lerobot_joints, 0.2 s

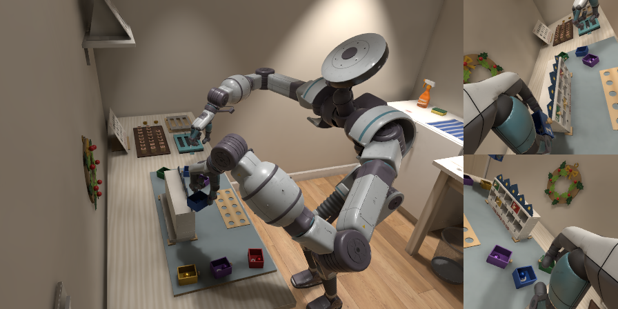R joints 95 81 -67 122 77 -46 13, 659 -330 152, 12 7 -99, 85 50 14, 18, tips 24 32 133, 25 85 135, 9 55 92. L joints 90 39 -33 100 77 -90 -15, 768 181 245, 4 2 -100, -52 86 0, 27, tips 22 -25 153, 22 -89 154, 9 -56 78. Torso joints 385. Base. Camera 972 1013 909, -29 -81 -51, -95 31 5
{"right_j1.pos": 95.4, "right_j2.pos": 81.2, "right_j3.pos": -66.5, "right_j4.pos": 122.1, "right_j5.pos": 76.5, "right_j6.pos": -46.1, "right_j7.pos": 13.2, "right_grip.pos": 15, "right_thumb_x.pos": 23.9, "right_thumb_y.pos": 31.6, "right_thumb_z.pos": 133.5, "right_index_x.pos": 25.3, "right_index_y.pos": 84.9, "right_index_z.pos": 135.4, "right_middle_x.pos": 8.7, "right_middle_y.pos": 54.7, "right_middle_z.pos": 92.4, "left_j1.pos": 89.6, "left_j2.pos": 39.4, "left_j3.pos": -33.1, "left_j4.pos": 100.3, "left_j5.pos": 76.7, "left_j6.pos": -90.5, "left_j7.pos": -15.5, "left_grip.pos": 23, "left_thumb_x.pos": 21.7, "left_thumb_y.pos": -24.9, "left_thumb_z.pos": 152.9, "left_index_x.pos": 22.3, "left_index_y.pos": -89.3, "left_index_z.pos": 154.5, "left_middle_x.pos": 8.6, "left_middle_y.pos": -55.5, "left_middle_z.pos": 78.2, "t1.pos": 385.5, "forward.pos": 0.0, "left.pos": 0.0, "turn_left.pos": 0.0}

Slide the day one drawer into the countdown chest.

{"right_j1.pos": 95.4, "right_j2.pos": 81.2, "right_j3.pos": -66.5, "right_j4.pos": 122.1, "right_j5.pos": 76.5, "right_j6.pos": -46.1, "right_j7.pos": 13.2, "right_grip.pos": 15, "right_thumb_x.pos": 23.9, "right_thumb_y.pos": 31.8, "right_thumb_z.pos": 133.4, "right_index_x.pos": 25.9, "right_index_y.pos": 84.6, "right_index_z.pos": 134.7, "right_middle_x.pos": 8.7, "right_middle_y.pos": 54.7, "right_middle_z.pos": 92.5, "left_j1.pos": 85.6, "left_j2.pos": 39.7, "left_j3.pos": -33.5, "left_j4.pos": 106.8, "left_j5.pos": 77.9, "left_j6.pos": -89.6, "left_j7.pos": -15.6, "left_grip.pos": 10, "left_thumb_x.pos": 22.6, "left_thumb_y.pos": -37.5, "left_thumb_z.pos": 151.0, "left_index_x.pos": 23.9, "left_index_y.pos": -77.3, "left_index_z.pos": 152.5, "left_middle_x.pos": 8.7, "left_middle_y.pos": -55.6, "left_middle_z.pos": 78.1, "t1.pos": 385.5, "forward.pos": -0.1, "left.pos": 0.0, "turn_left.pos": 0.0}
